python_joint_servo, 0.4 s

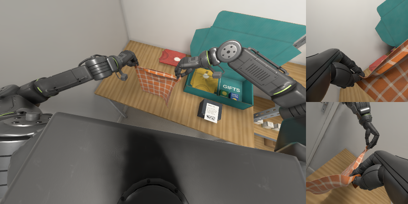R joints 62 48 -67 111 102 -57 -32, 439 -56 1092, -6 22 -97, 9 97 21, 0, tips 11 39 103, 19 42 105, 5 43 107, -10 38 102, -23 40 92. L joints 29 66 -45 136 20 -48 62, 477 166 1092, 38 -26 -89, -87 24 -44, 0, tips 10 -41 103, 19 -42 105, 1 -44 108, -11 -38 102, -23 -40 92. Torso joints 843. Base. Camera 112 11 1490, 40 7 -91, 18 -98 0
right.servo_j([1.091, 0.838, -1.165, 1.939, 1.783, -0.993, -0.564])
right.gripper.move(0.000)
right.move_thumb(0.011, 0.039, 0.103)
right.move_index(0.019, 0.042, 0.105)
right.move_middle(0.005, 0.043, 0.107)
right.move_ring(-0.010, 0.038, 0.102)
right.move_little(-0.023, 0.040, 0.092)
left.servo_j([0.498, 1.152, -0.777, 2.377, 0.342, -0.839, 1.074])
left.gripper.move(0.000)
left.move_thumb(0.010, -0.041, 0.103)
left.move_index(0.019, -0.042, 0.105)
left.move_middle(0.001, -0.044, 0.108)
left.move_ring(-0.011, -0.038, 0.102)
left.move_little(-0.023, -0.040, 0.092)
torso.move(0.843)
base.move(0.000, 0.000, 0.000)

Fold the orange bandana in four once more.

right.servo_j([1.092, 0.841, -1.164, 1.938, 1.787, -0.997, -0.567])
right.move_thumb(0.016, 0.060, 0.093)
right.move_index(0.015, 0.027, 0.098)
right.move_middle(0.004, 0.033, 0.101)
left.servo_j([0.500, 1.156, -0.778, 2.375, 0.346, -0.838, 1.069])
left.move_thumb(0.015, -0.060, 0.093)
left.move_index(0.016, -0.029, 0.099)
left.move_middle(0.004, -0.032, 0.102)
left.move_ring(-0.011, -0.039, 0.102)
